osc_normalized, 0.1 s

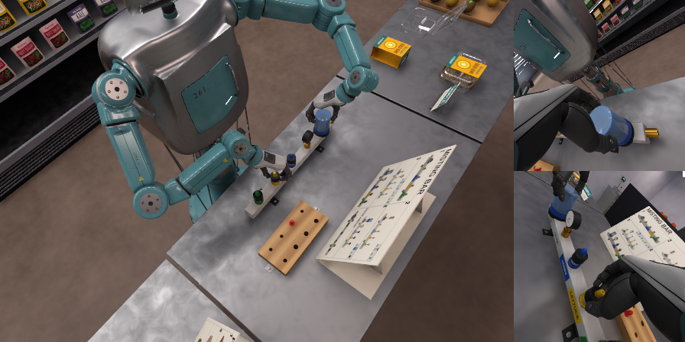R 390 -27 88, 0 -1 -100, 81 59 0, 30, tips 15 23 124, 21 68 125, 4 68 126. L 390 244 121, 1 0 -100, 83 55 0, 52, tips 16 -11 125, 22 -79 126, 4 -77 126. Base. Camera 775 -449 1049, -39 35 -85, 76 64 -9

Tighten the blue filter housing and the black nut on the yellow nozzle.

[-0.002, 0.000, -0.003, 0.002, -0.001, 0.283, 0.30, 0.003, -0.008, 0.000, 0.000, 0.006, 0.000, 0.000, 0.011, 0.000, 0.001, -0.003, 0.000, -0.001, -0.001, 0.242, -0.21, 0.000, 0.011, 0.000, 0.000, -0.017, 0.000, 0.000, -0.020, 0.000, 0.000, 0.000, 0.000]
